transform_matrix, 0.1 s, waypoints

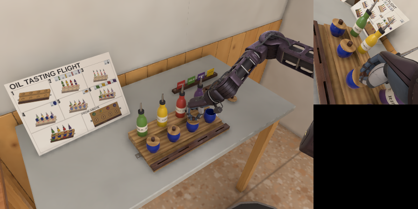R 493 70 86, 1 1 -100, 94 35 1, 8, tips 12 29 104, 20 49 105, 5 50 105, -9 36 47, -18 35 43. Base. Camera 140 679 766, 51 -55 -66, -73 -68 0
matrix: -0.352 0.936 0.008 0.493 0.936 0.352 0.006 0.070 0.003 0.010 -1.000 0.086; gripper: 0.008; thumb: 0.012 0.029 0.104; index: 0.020 0.049 0.105; middle: 0.005 0.050 0.105; ring: -0.009 0.036 0.047; little: -0.018 0.035 0.043
base: 0.000 0.000 0.000

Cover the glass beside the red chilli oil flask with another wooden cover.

matrix: -0.352 0.936 0.002 0.493 0.936 0.352 -0.004 0.070 -0.004 0.000 -1.000 0.083; gripper: 0.000; thumb: 0.013 0.039 0.101; index: 0.019 0.044 0.104; middle: 0.005 0.045 0.102; little: -0.018 0.034 0.044
